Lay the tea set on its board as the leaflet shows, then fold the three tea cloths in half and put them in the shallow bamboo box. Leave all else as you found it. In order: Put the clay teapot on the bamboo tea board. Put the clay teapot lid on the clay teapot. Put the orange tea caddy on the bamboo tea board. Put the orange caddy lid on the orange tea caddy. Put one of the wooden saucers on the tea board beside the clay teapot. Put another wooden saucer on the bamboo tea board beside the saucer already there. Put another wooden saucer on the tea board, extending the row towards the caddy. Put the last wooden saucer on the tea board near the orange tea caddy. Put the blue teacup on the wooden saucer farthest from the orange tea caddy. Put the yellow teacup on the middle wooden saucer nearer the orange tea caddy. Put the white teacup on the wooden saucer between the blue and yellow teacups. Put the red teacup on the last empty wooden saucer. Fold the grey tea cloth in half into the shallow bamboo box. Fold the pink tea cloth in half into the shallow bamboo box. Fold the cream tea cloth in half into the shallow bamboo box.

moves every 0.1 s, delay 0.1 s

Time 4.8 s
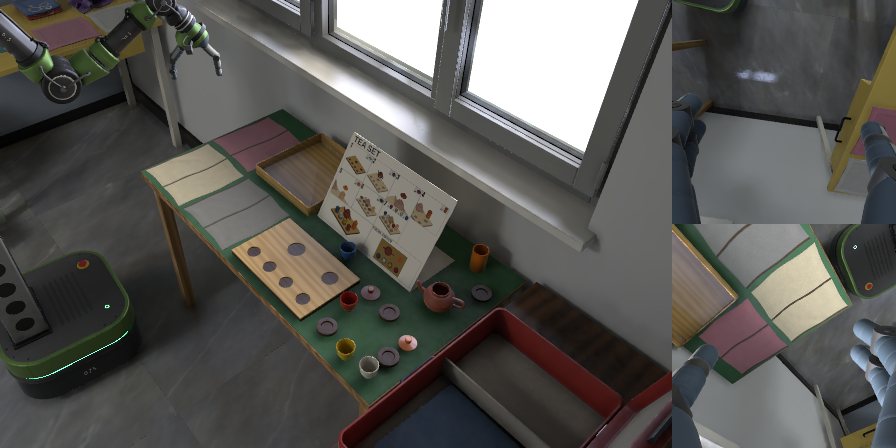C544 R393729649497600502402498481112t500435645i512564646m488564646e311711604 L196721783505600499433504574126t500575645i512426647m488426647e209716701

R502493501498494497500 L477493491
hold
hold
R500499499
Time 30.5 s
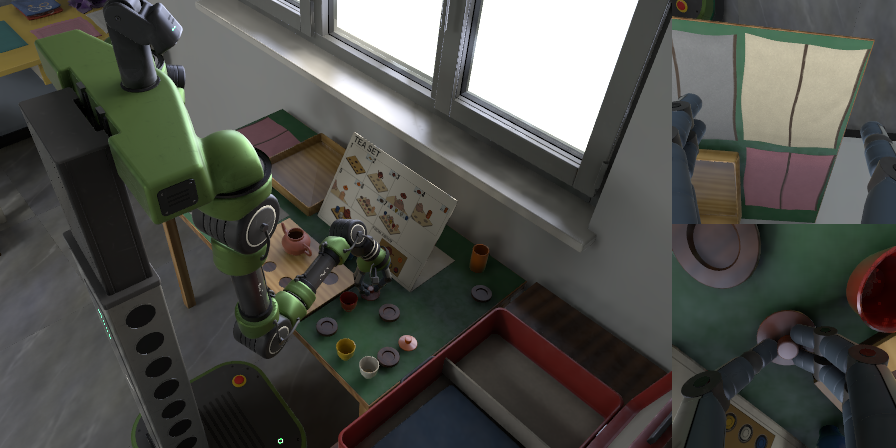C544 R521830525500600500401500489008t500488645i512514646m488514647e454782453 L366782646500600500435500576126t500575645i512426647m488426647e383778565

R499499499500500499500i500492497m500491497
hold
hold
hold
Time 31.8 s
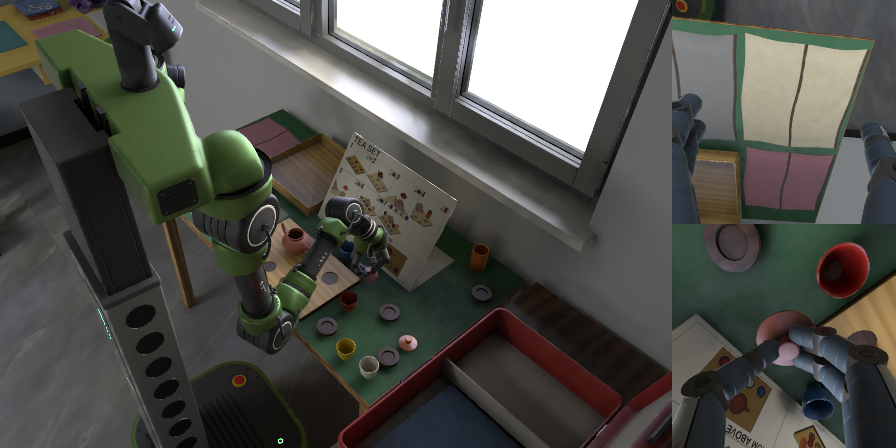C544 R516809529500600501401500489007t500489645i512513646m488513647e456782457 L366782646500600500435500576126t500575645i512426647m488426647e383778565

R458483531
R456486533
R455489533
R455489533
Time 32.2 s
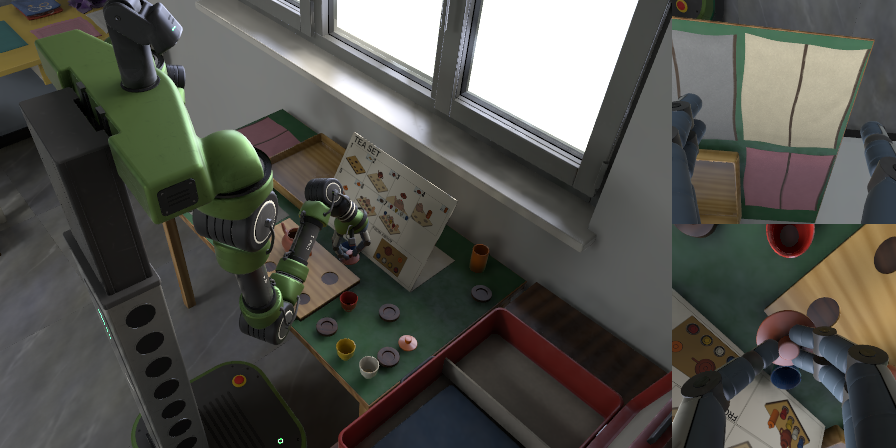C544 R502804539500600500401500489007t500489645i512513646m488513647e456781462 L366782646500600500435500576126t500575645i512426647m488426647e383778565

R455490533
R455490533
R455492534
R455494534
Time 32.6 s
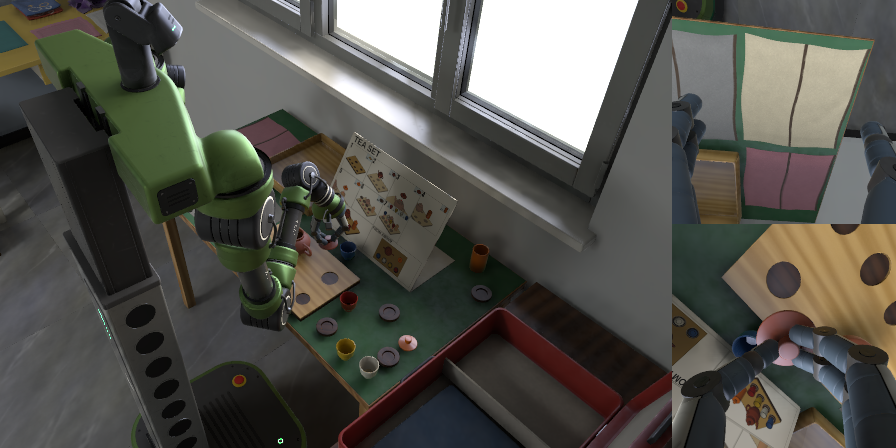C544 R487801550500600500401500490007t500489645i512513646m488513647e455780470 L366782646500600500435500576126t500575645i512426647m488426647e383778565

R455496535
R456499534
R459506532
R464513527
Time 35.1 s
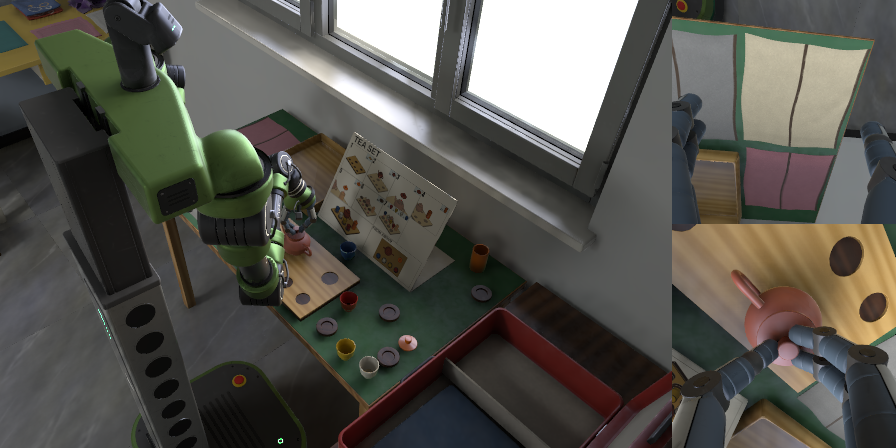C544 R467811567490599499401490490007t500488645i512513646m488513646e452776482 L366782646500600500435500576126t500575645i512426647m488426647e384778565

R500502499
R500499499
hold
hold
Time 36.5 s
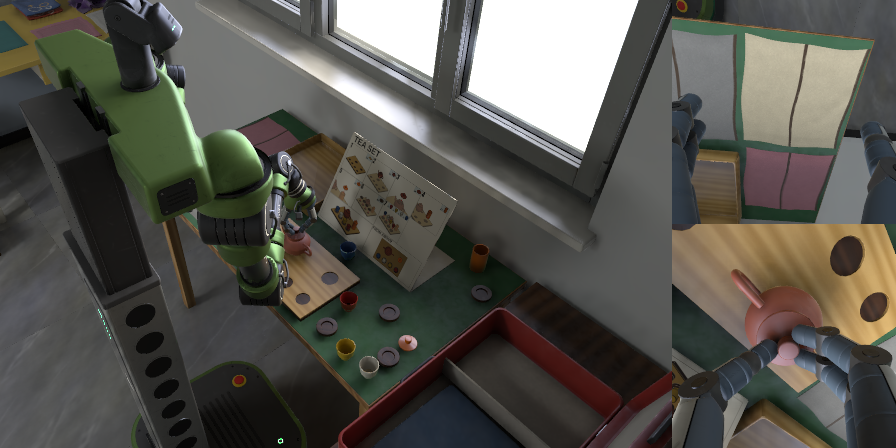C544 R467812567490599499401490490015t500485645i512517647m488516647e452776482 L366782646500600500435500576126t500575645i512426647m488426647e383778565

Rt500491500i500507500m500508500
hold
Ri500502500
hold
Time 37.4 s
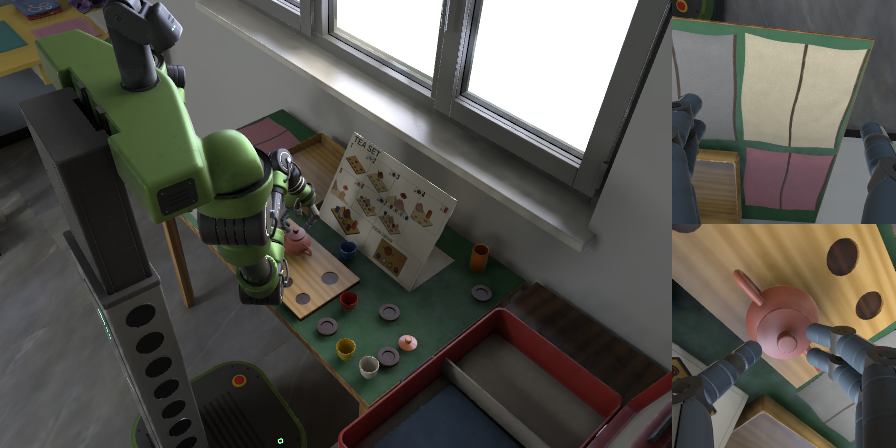C544 R468807566490599499401490489038t500472645i512527647m488527647e452776482 L366782646500600500435500576126t500575645i512426647m488426647e384778565

R531472469503500499500
R540483461505500498500t500497500i500503500m500503500
R544492456505500498500
R546496455506500497500t500497500i500503500m500503500
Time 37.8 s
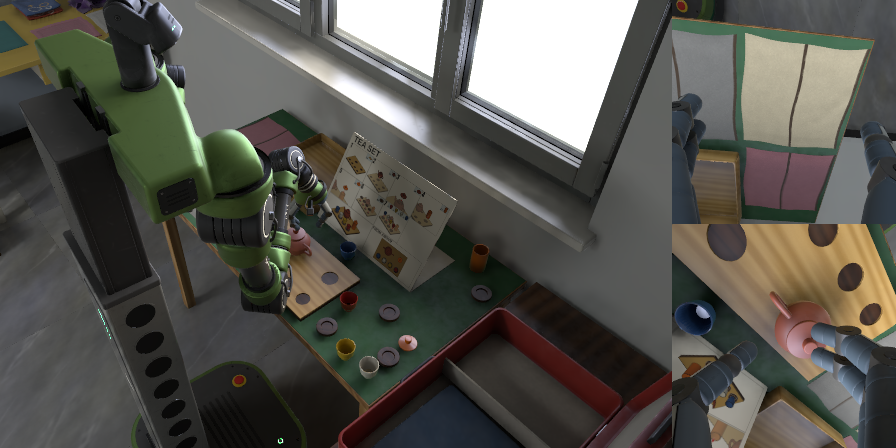C544 R480799556491599505401491489046t500468645i512531647m488531647e455779474 L366782646500600500435500576126t500575645i512426647m488426647e384778565

R546497454505500497500
R546498455505501497500t500497500i500503500m500503500
R546498455505501498500
R546498455505501498500t500497500i500503500m500503500
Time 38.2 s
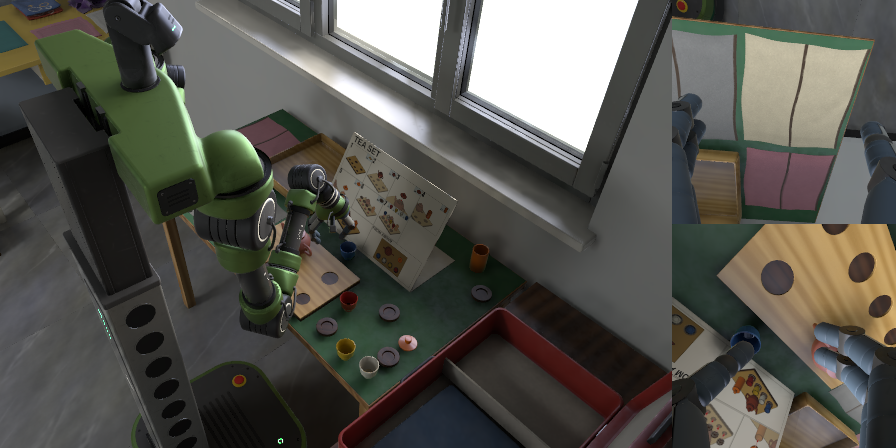C544 R495798542493599511401494489052t500465645i512534647m488534647e456781462 L366782646500600500435500576126t500575645i512426647m488426647e383778565

R546498454506500497500
R546498455506500497500t500497500i500503500m500504500
R547498456506500497500m500503500
R549499459506501497500t500497500i500503500m500503500
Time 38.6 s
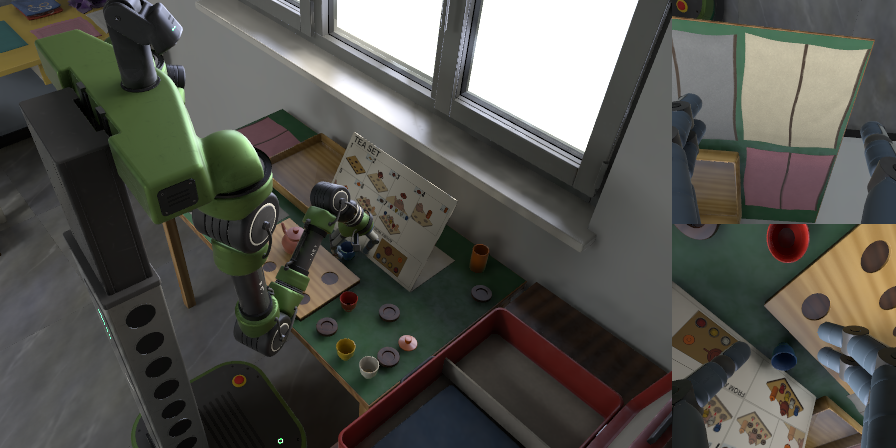C544 R511797528495598517401497489057t500462645i512537647m488537647e454782452 L366782646500600500435500576126t500575645i512426647m488426647e383778565

R552500464507501498500m500502500
R556501469508502499500t500497500i500503500m500503500
R559502474510502499500
R561503478511502500500t500497500i500503500m500503500
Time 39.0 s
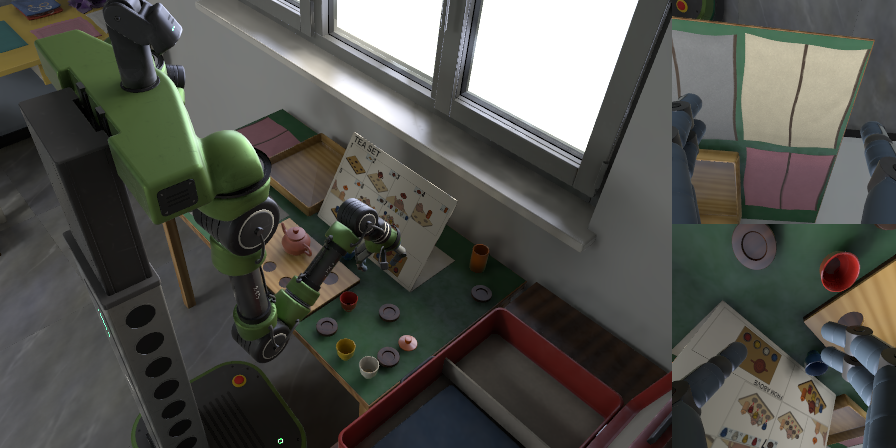C544 R529798518496597526400499490063t500459645i512539647m488540647e455782451 L366782646500600500435500576126t500575645i512426647m488426647e383778565

R562503481511502500500
R562503483511502500500t500497500i500503500m500503500
R562503485512503500500i500503500
R562503488512503500500t500498500i500503500m500503500
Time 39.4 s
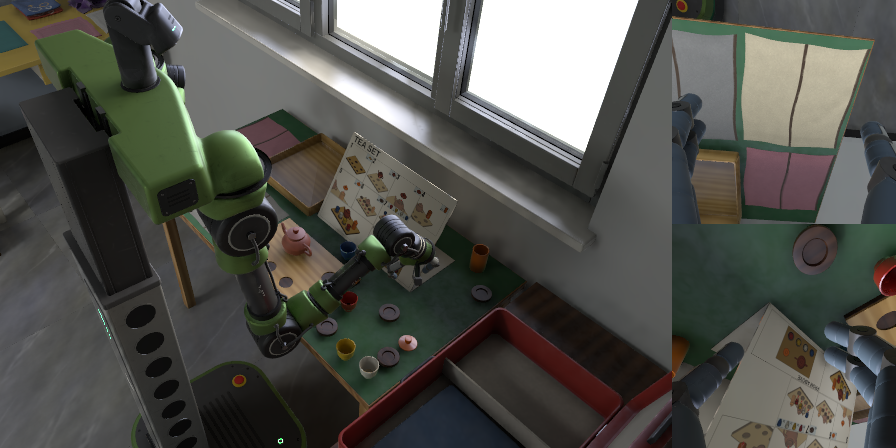C544 R549799513496592538400499492069t500456645i512542647m488542647e463781454 L366782646500600500435500576126t500575645i512426647m488426647e383778565

R562504495511503499500t500498500m500502500
R561505504510502499500
R558506515509502499500
R556506524508502500500i500501500m500501500
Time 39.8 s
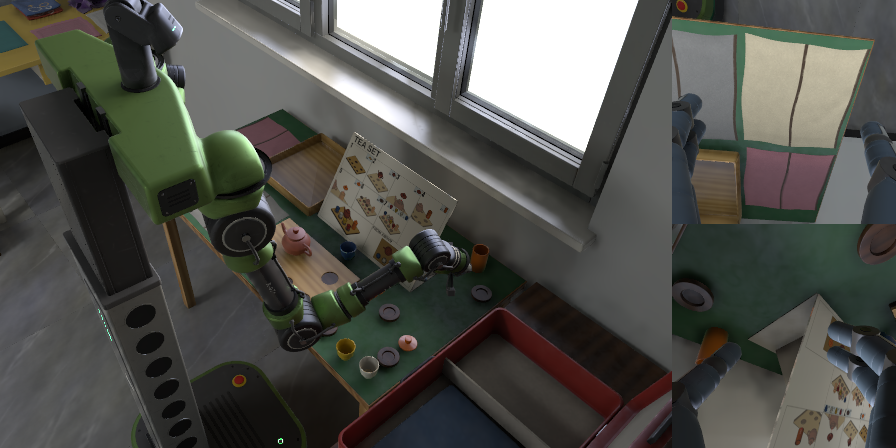C544 R570801514497587549400499495072t500455645i512544647m488544647e477778457 L366782646500600500435500576126t500575645i512426647m488426647e383778565

R553507530507503500500
R552508534507503500500
R548511537506502499500
R545514540
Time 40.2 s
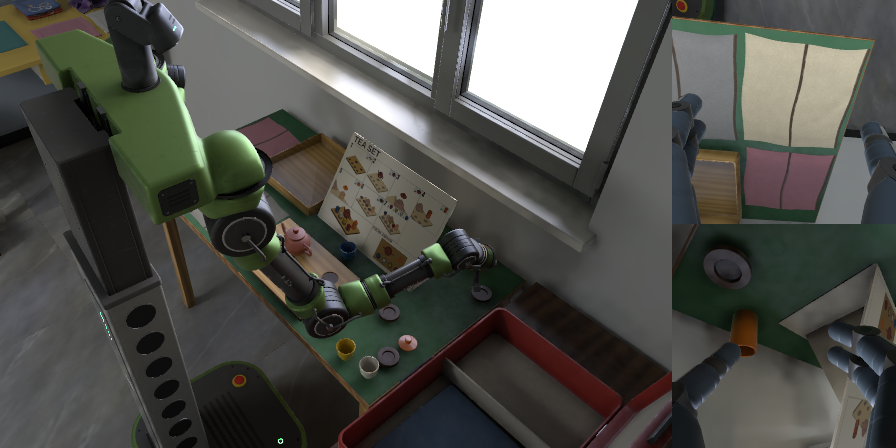C544 R585803523497583555400499497073t500455645i512545647m488545647e488774461 L366782646500600500435500576126t500575645i512426647m488426647e383778565

R540518542502501499500
R534519543
R525517536
R516512526
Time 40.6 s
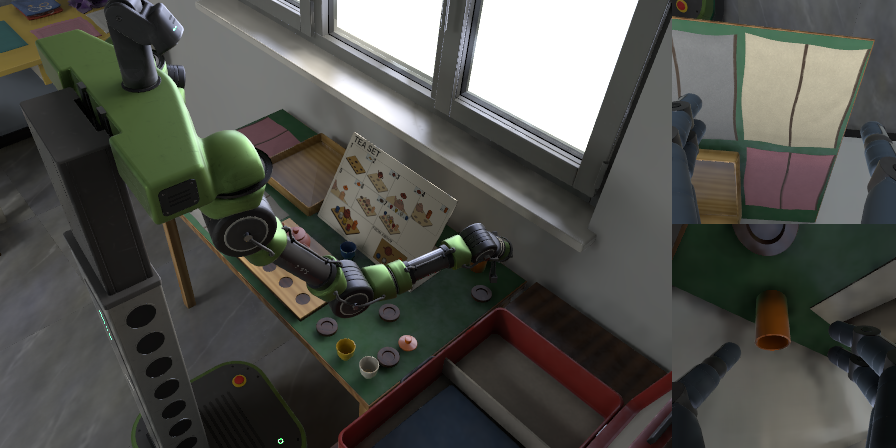C544 R599810538498582557400499498073t500455645i512545647m488545647e503763471 L366782646500600500435500576126t500575645i512426647m488426647e383778565

R508506514
R503502506
hold
hold
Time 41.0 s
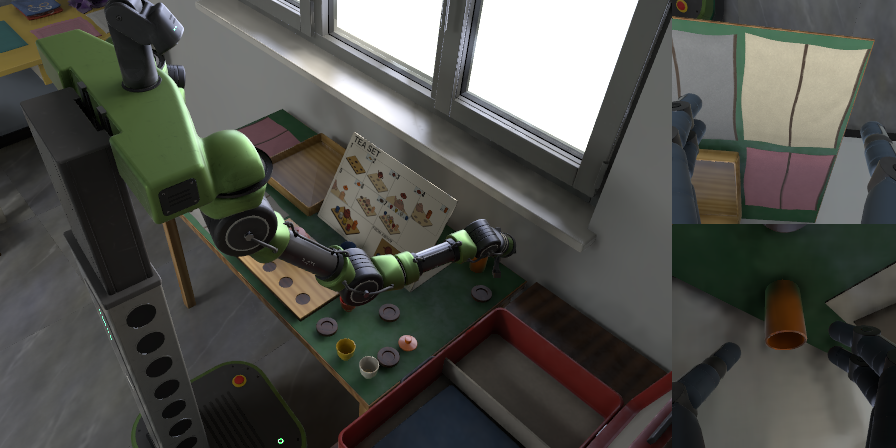C544 R601811542498582557400500498073t500455645i512545647m488545647e506760473 L366782646500600500435500576126t500575645i512426647m488426647e383778565

hold
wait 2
R499504502
R498509506
R498516511
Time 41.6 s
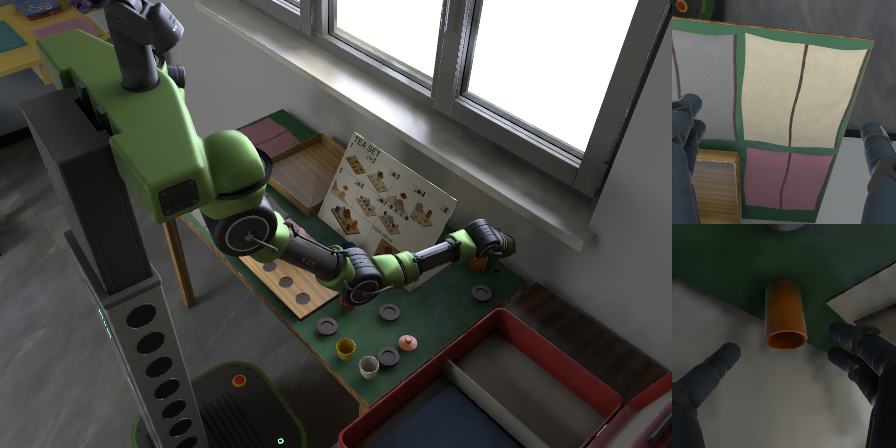C544 R601812543499582557400500498073t500455645i512545647m488545647e506760474 L366782646500600500435500576126t500575645i512426647m488426647e383778565

R499521515i500499500m500499500
R499524516
R499524516
R499519513
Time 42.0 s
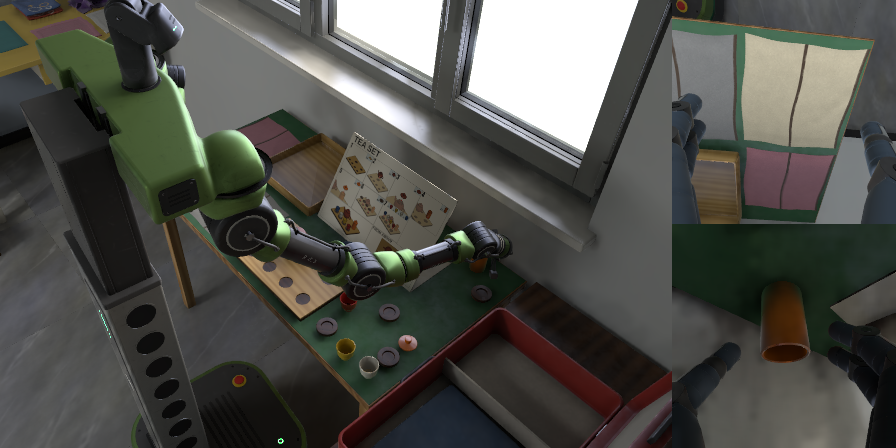C544 R601819547498582557400500498072t500455645i512544647m488544647e509756477 L366782646500600500435500576126t500575645i512426647m488426647e383778565

R499513509
hold
hold
hold
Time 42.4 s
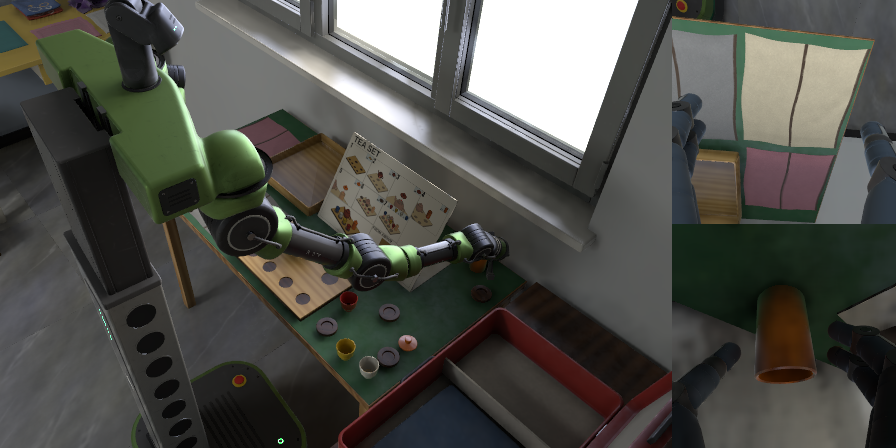C544 R601824551499582557400500498072t500455645i512544647m488544647e510754479 L366782646500600500435500576126t500575645i512426647m488426647e383778565

hold
Rt500509500i500492500m500492500
Rt500512500i500488500m500488500
Rt500512500i500488500m500488500
Rt500512500i500488500m500488500
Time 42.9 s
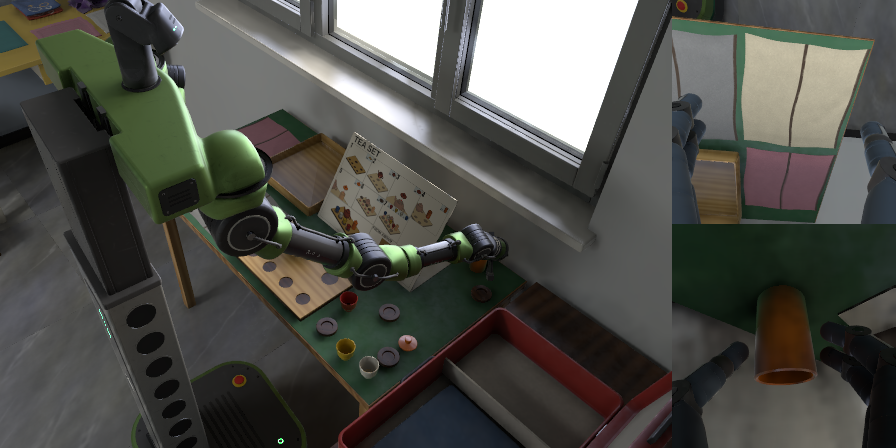C544 R601824551499582557400500498055t500463645i512536647m488536647e510754479 L366782646500600500435500576126t500575645i512426647m488426647e383778565

R499499499t500505500i500496500m500496500
Rt500504499i500497499m500497499
Rt500508498i500495498m500494498
Rt500512497i500491498m500490498
Rm500490498
Rt500512497i500490498m500489498
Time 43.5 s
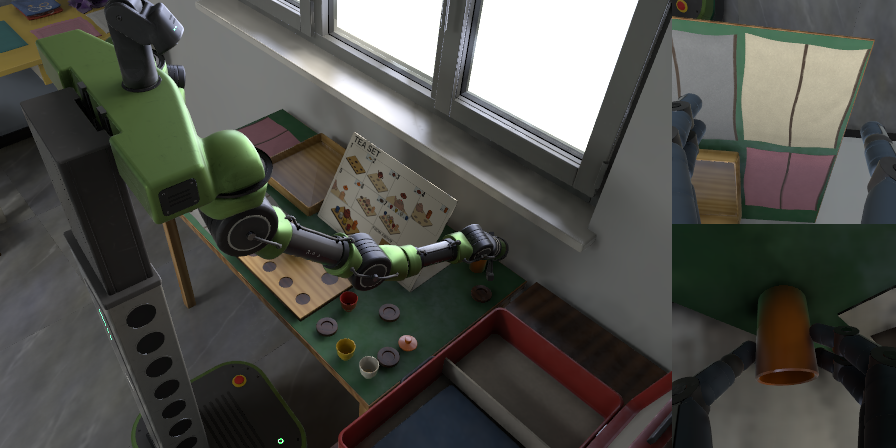C544 R601824551499582557400500498040t500471645i512528646m488530646e510754479 L366782646500600500435500576126t500575645i512426647m488426647e383778565

Rm500489498
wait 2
R500489496
R499479491
R496469481
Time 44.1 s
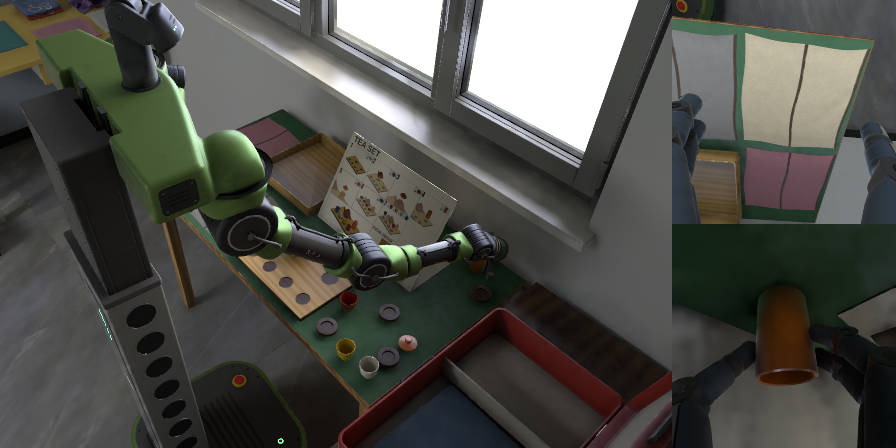C544 R601822550499582557400500498040t500471645i512528646m488529646e510755478 L366782646500600500435500576126t500575645i512426647m488426647e383778565

R490465470500501499500
R483465461
R477469457
R471475456
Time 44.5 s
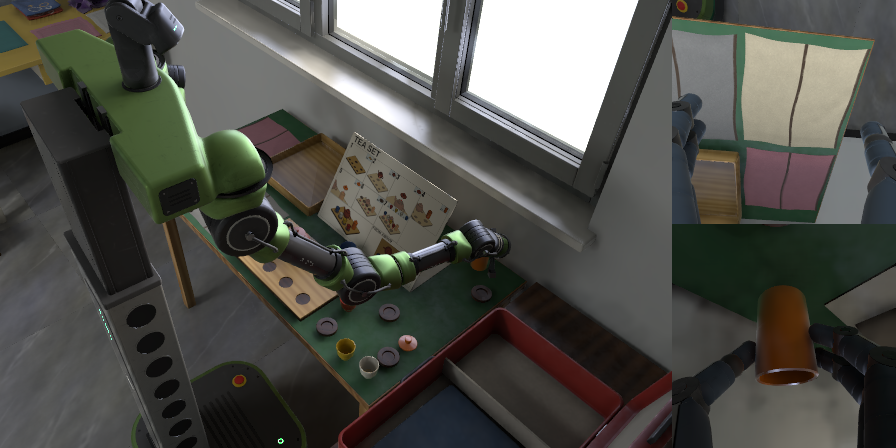C544 R599813543500582557400501499040t500471645i512528646m488529646e503762473 L366782646500600500435500576126t500575645i512426647m488426647e383778565

R465480458
R460486460
R455489463
R452493466
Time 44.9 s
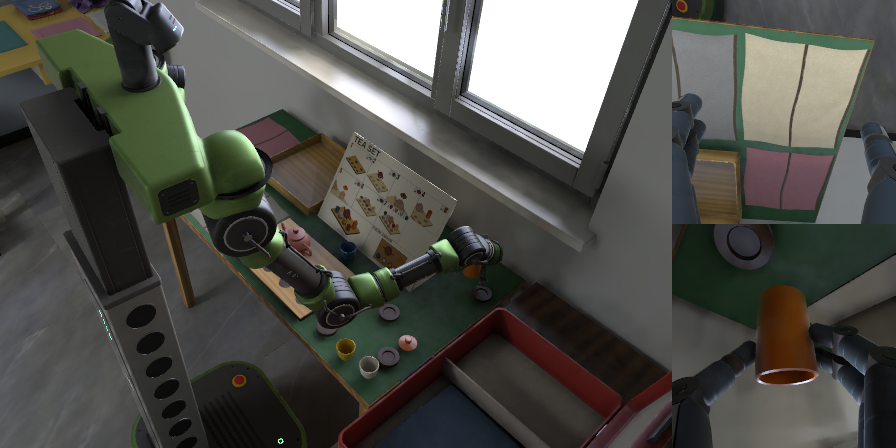C544 R587805527500582557400501499040t500471645i512528646m488529646e488773462 L366782646500600500435500576126t500575645i512426647m488426647e383778565

R450495469
R449496470
R449496471
R448497474
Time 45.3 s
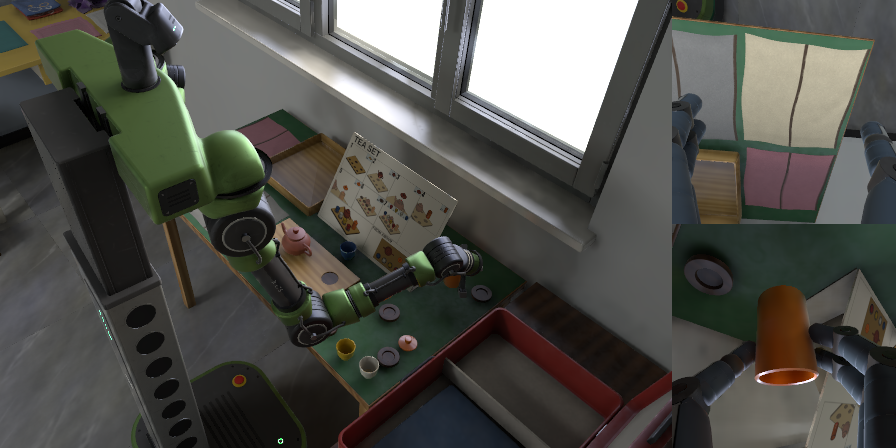C544 R573804518500582557400501499040t500471645i512528646m488529646e477778457 L366782646500600500435500576126t500575645i512426647m488426647e383778565

R446497479
R445498488
R444499497
R444500507
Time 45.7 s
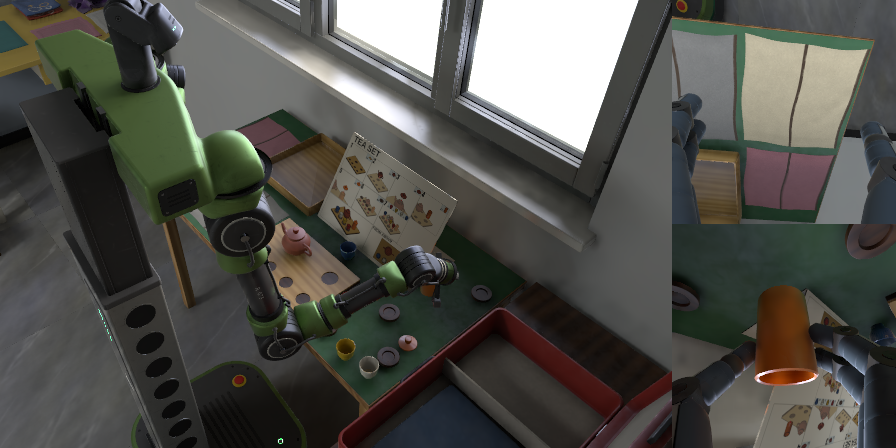C544 R554803510500582557400501499040t500471645i512528646m488529646e456782450 L366782646500600500435500576126t500575645i512426647m488426647e383778565

R445500515
R446500521
R447500524
R448501525
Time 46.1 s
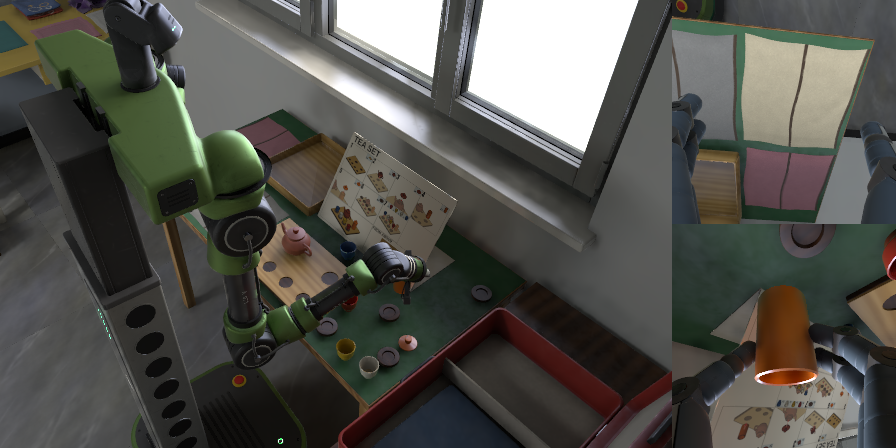C544 R536803515500582557400501499040t500471645i512528646m488529646e444782444 L366782646500600500435500576126t500575645i512426647m488426647e383778565

R448501525
R448501525
R448501524
R448501524501499501500
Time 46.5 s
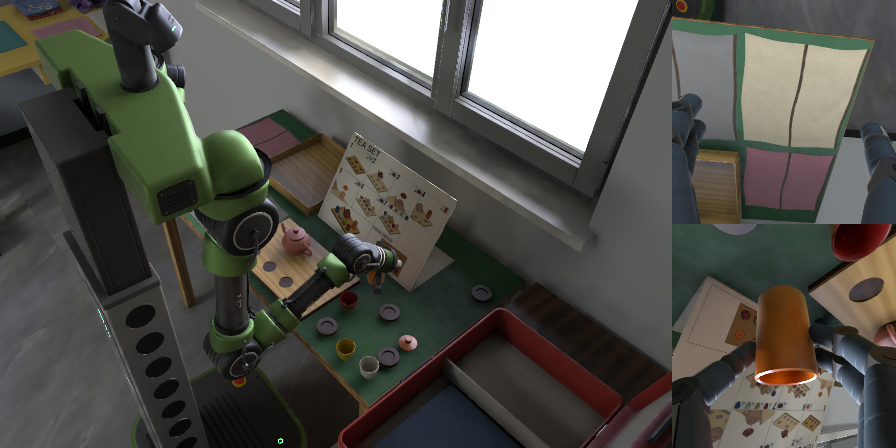C544 R519804524500582557400501499040t500471645i512528646m488529646e438781436 L366782646500600500435500576126t500575645i512426647m488426647e383778565

R448501524
R448503525
R449507524
R458518520
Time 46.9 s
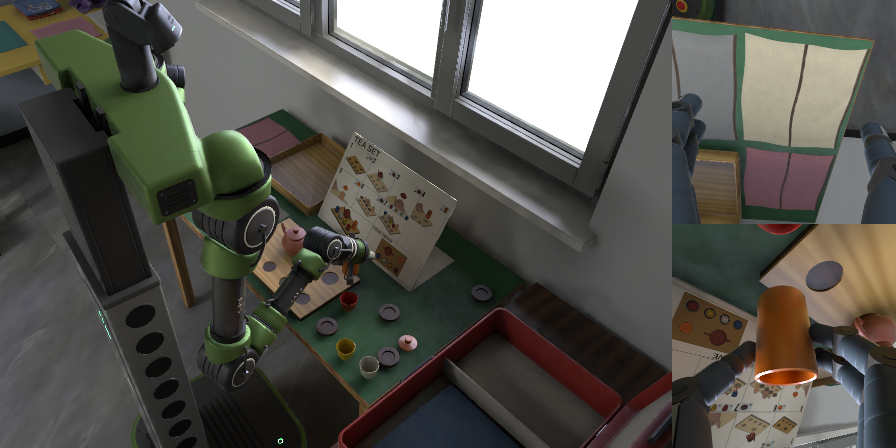C544 R502804532500582557400501499040t500471645i512528646m488529646e439780429 L366782646500600500435500576126t500575645i512426647m488426647e383778565

R469529514
R482531507
R491525502
R497514500
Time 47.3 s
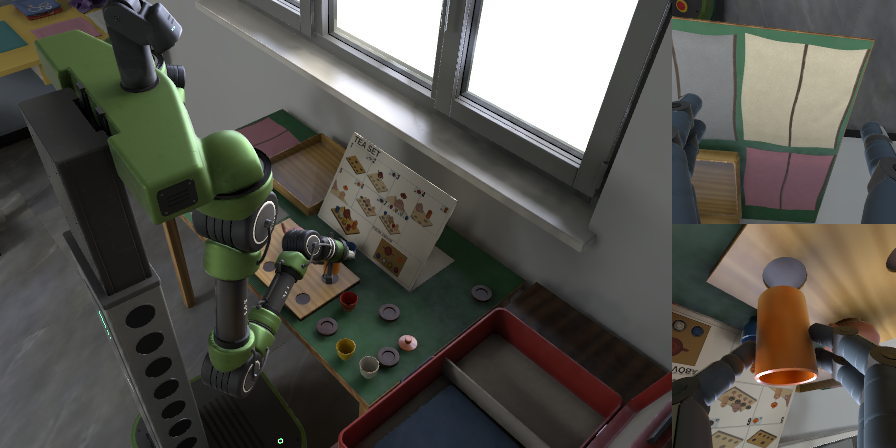C544 R492812536499582557400500499040t500471645i512528646m488529646e441779426 L366782646500600500435500576126t500575645i512426647m488426647e383778565

hold
hold
hold
hold
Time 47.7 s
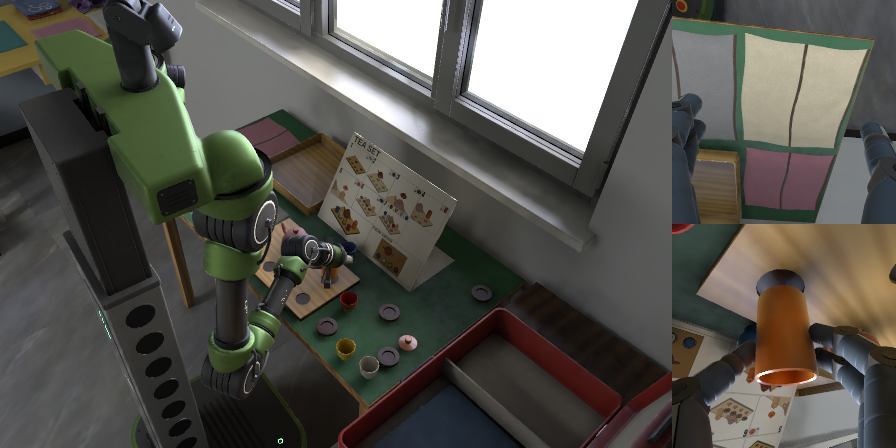C544 R491816537499582558400500498040t500471645i512528646m488529646e441779425 L366782646500600500435500576126t500575645i512426647m488426647e383778565

R499500499
R500502499
R500504499
R500506499
R500506498
R500506498
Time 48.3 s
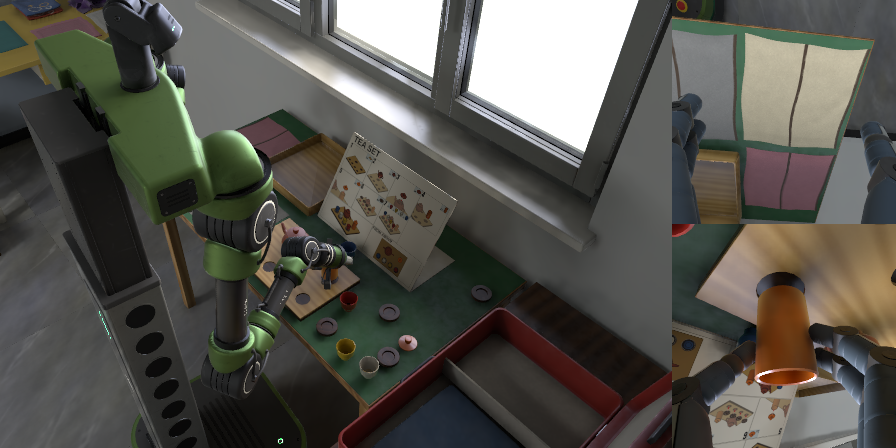C544 R491817537499582558400500498040t500471645i512528646m488529646e441779425 L366782646500600500435500576126t500575645i512426647m488426647e383778565

R500505499
R500504499
R500504499
R500503499
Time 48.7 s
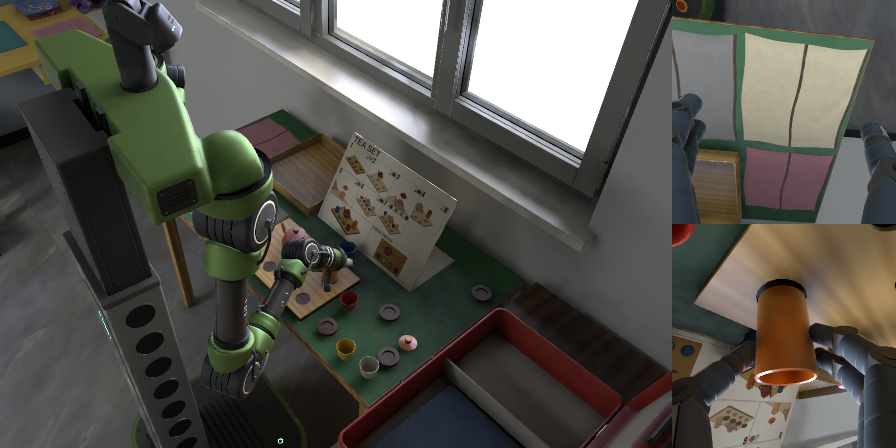C544 R492819537499582558400500498040t500471645i512528646m488529646e441779425 L366782646500600500435500576126t500575645i512426647m488426647e383778565

R499504499
R499503499
R499503499
R500503498
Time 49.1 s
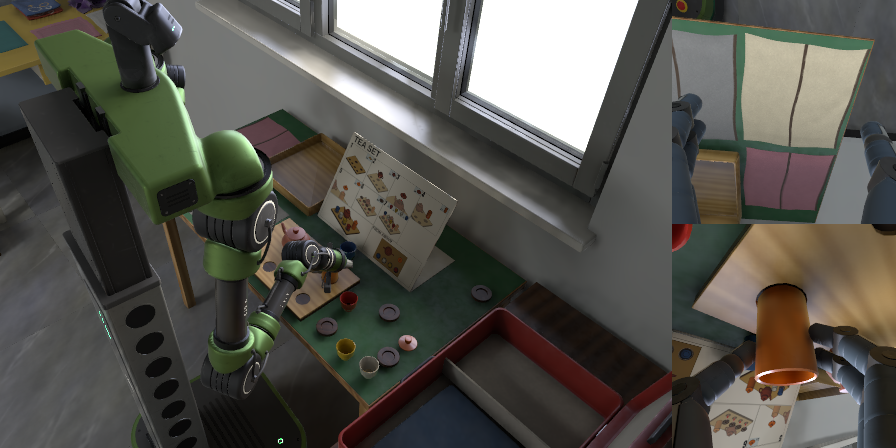C544 R491820537499582557400500498040t500471645i512528646m488529646e441779425 L366782646500600500435500576126t500575645i512426647m488426647e383778565

R500503499
R500499499
hold
hold
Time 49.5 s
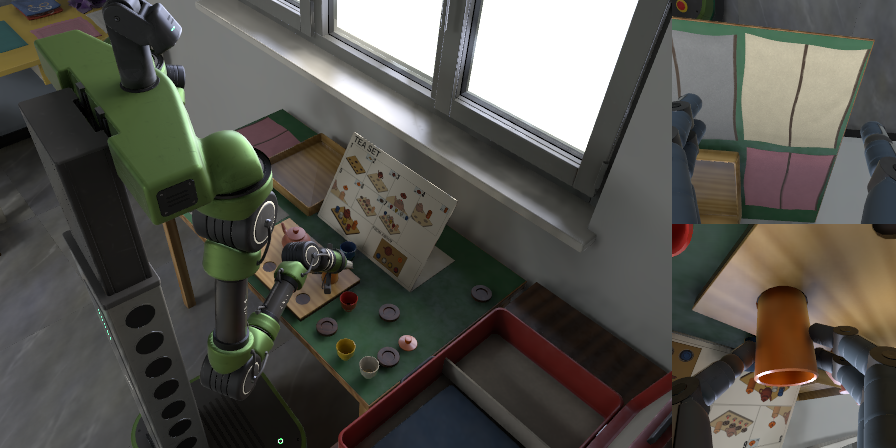C544 R492821536499582558400500498040t500471645i512528646m488529646e441779425 L366782646500600500435500576126t500575645i512426647m488426647e383778565

hold
hold
hold
Rt500510498i500493499m500490498
Rt500504499i500497500m500496499
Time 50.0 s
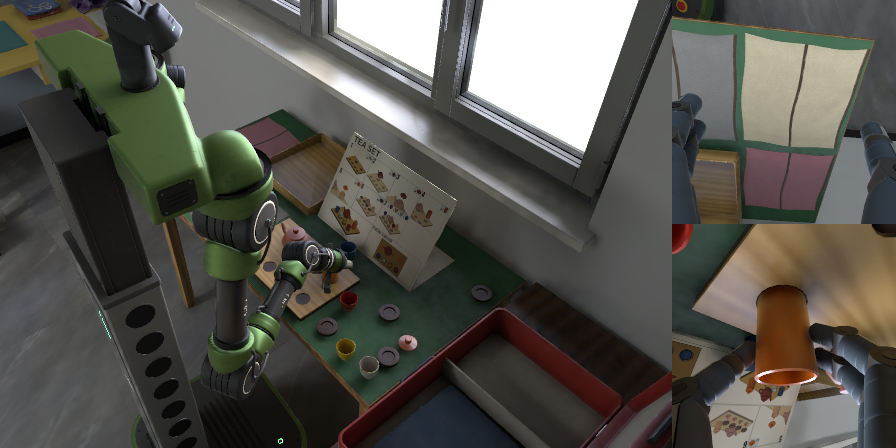C544 R492820536499582557400500498042t500470645i512529646m488530647e441779425 L366782646500600500435500576126t500575645i512426647m488426647e383778565

Rt500499500i500501500m500501500
Rt500498500i500502500m500502500
Rt500497500i500503500m500503500
Rt500496500i500504500m500504500
Rt500490500i500510500m500510500
Rt500489500i500511500m500510500
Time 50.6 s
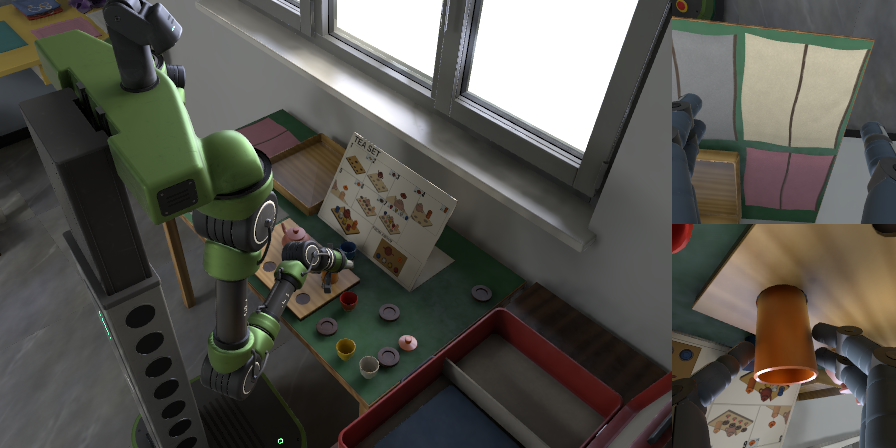C544 R492820537499582558400500498052t500465645i512534646m488535647e441779425 L366782646500600500435500576126t500575645i512426647m488426647e383778565

Ri500509500m500508500
hold
hold
hold
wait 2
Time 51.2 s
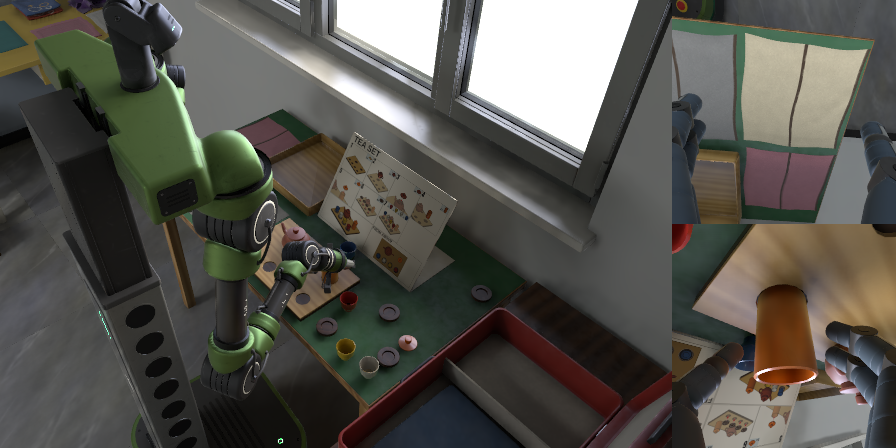C544 R492820537499582558400500498069t500457645i512542646m488543647e441779425 L366782646500600500435500576126t500575645i512426647m488426647e383778565

R499492493
R500483486
R502471477
R506465469499501500500t500501500i500499500m500499500
R515467463495501500500t500505500i500497500m500497500
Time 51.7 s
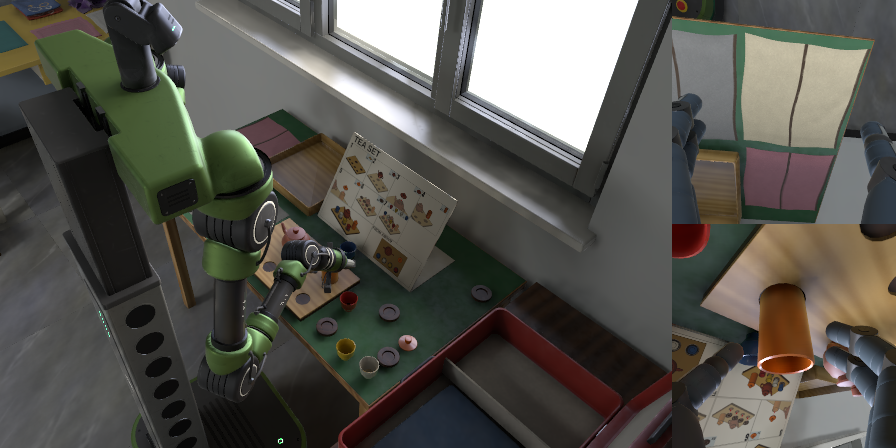C544 R492815532499582558400500498068t500457645i512542646m488543647e438778421 L366782646500600500435500576126t500575645i512426647m488426647e383778565

R524475460489501501500t500503500
R533485460486502501500t500503500i500497500
R538492461484502500500t500507500i500494500m500494500
R540496461484502500500t500501500i500499500m500499500
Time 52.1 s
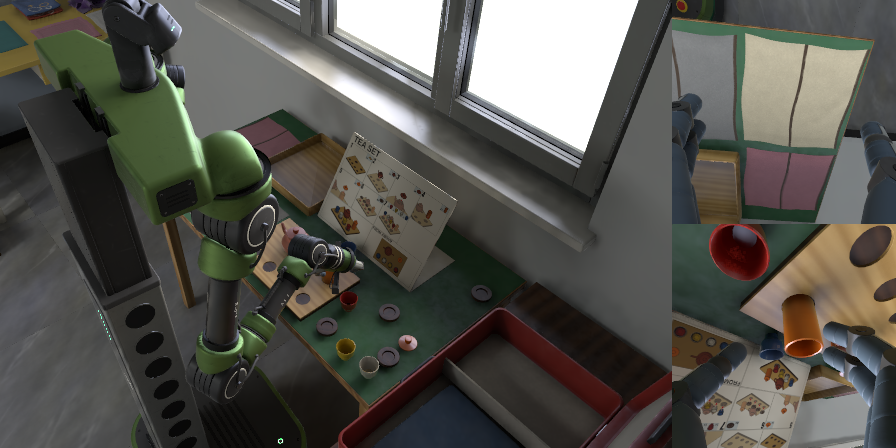C544 R500807520500588548400499500062t500460645i512539646m488540647e434778426 L366782646500600500435500576126t500575645i512426647m488426647e383778565

R541497461484502500500t500505500i500496500m500496500
R542498461484502500500t500501500i500498500
R542499461484502500500t500503500
R542502462484502501500i500497500m500497500
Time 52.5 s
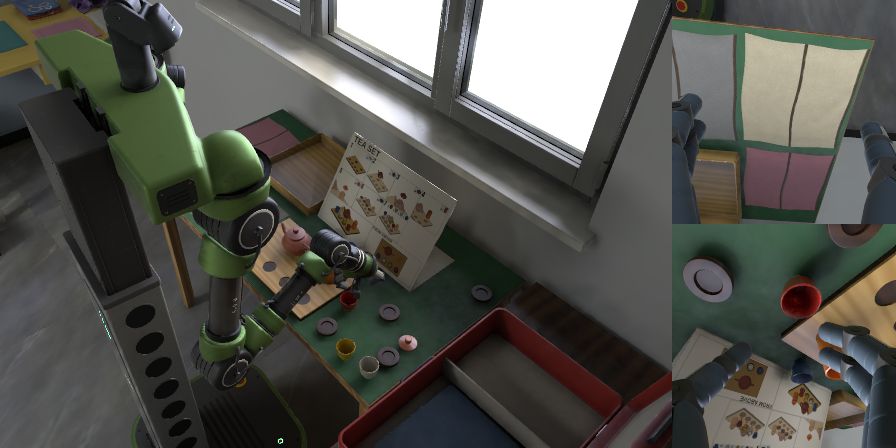C544 R514806507500595532400500502054t500465645i512536646m488536647e436781435 L366782646500600500435500576126t500575645i512426647m488426647e383778565

R542505462485502502500t500503500
R542509463486502502500t500507499i500494499m500494499
R543512464487502503500t500504500i500495500m500495500
R542515465487502503500t500500501i500499500m500499500
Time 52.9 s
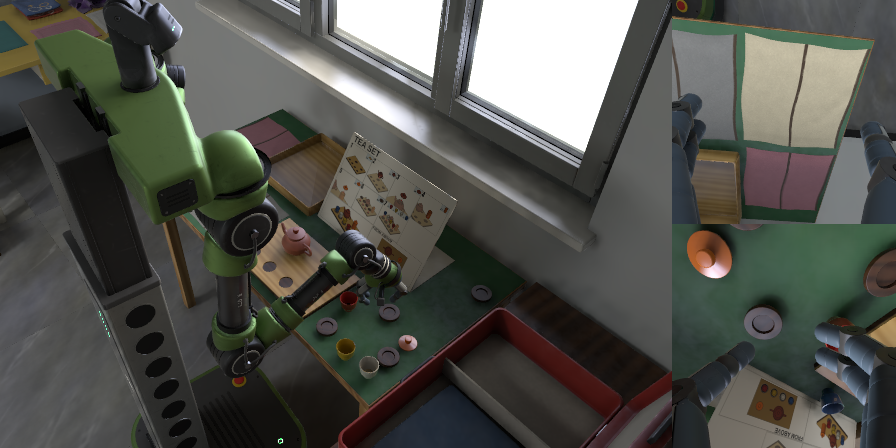C544 R528808495499599516400498504045t500470645i512531646m488532646e444782444 L366782646500600500435500576126t500575645i512426647m488426647e383778565

R541518467487502503500t500504500i500497500m500497500
R535526472489502503500t500500501i500500501m500499500
R527533478492501502500t500504499i500497500m500496500
R516532486t500501500
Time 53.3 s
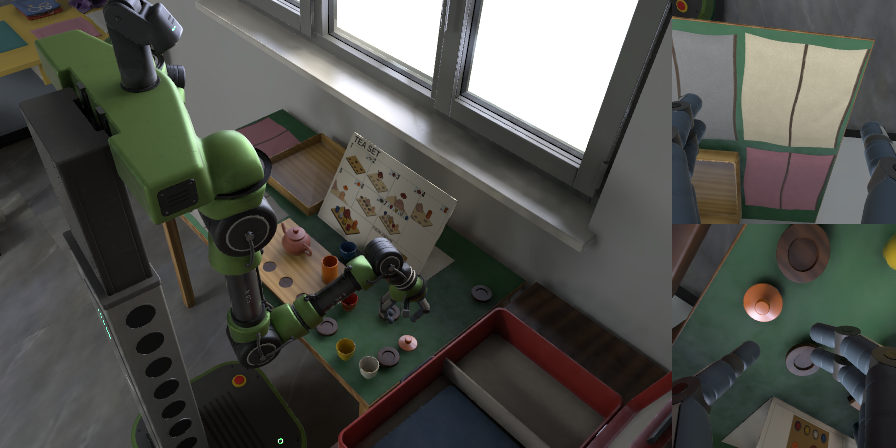C544 R541815485495600503400495507041t500471645i512530647m488529646e452783449 L366782646500600500435500576126t500575645i512426647m488426647e383778565

R507525492t500504499
R502514497t500508498i500494499m500495499
Rt500501500i500499500m500499500
Rt500497501
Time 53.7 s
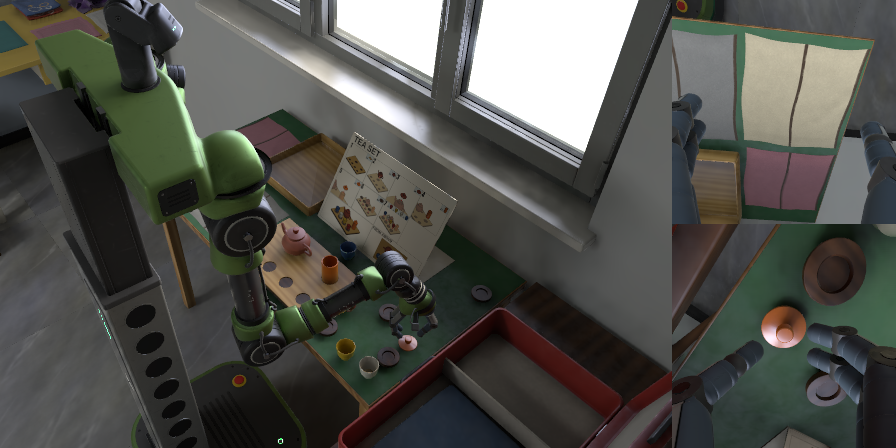C544 R544823482494600500400494507031t500477644i512525646m488525646e452783449 L366782646500600500435500576126t500575645i512426647m488426647e383778565

Ri500501501
hold
hold
R499502499
R499505499i500499500
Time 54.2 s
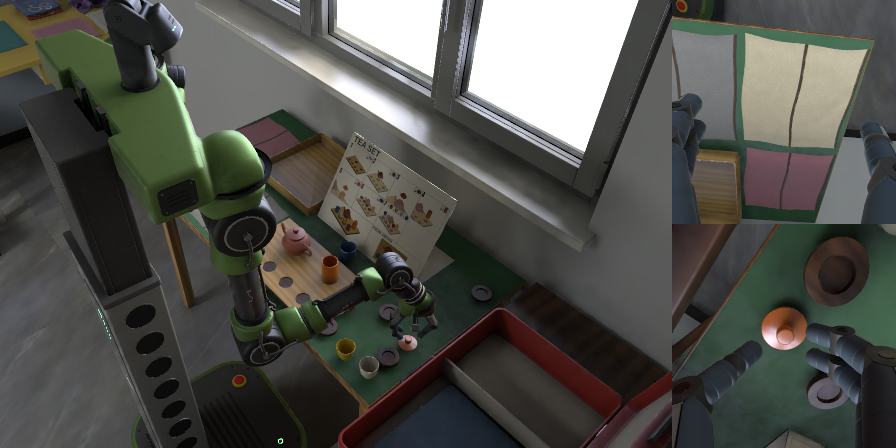C544 R544823482495600500400495507036t500473645i512526647m488526646e452783449 L366782646500600500435500576126t500575645i512426647m488426647e383778565

R499510499t500504499i500496499m500498500
R499512500t500502500i500498500m500499500
R499514500t500503500i500497500m500498500
R499514500t500499500i500501500m500501500
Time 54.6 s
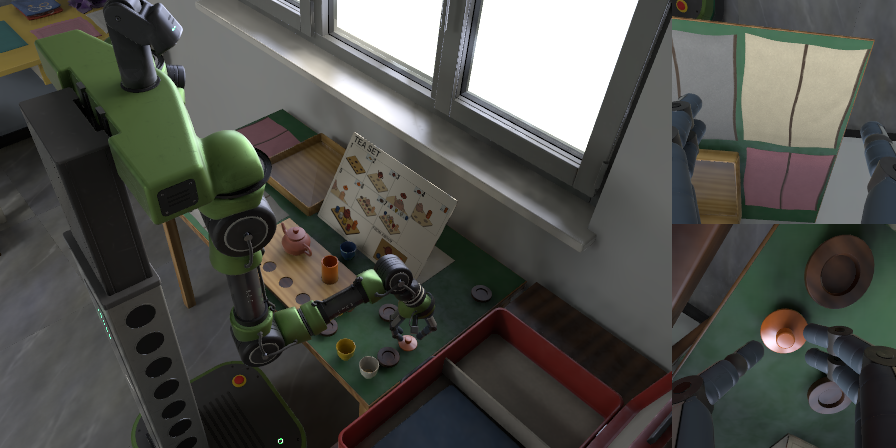C544 R544826482495600500400495507032t500475645i512524646m488525646e452783448 L366782646500600500435500576126t500575645i512426647m488426647e383778565

R500511499t500499500i500501500m500500501
R499508499i500501500
hold
Rm500499500
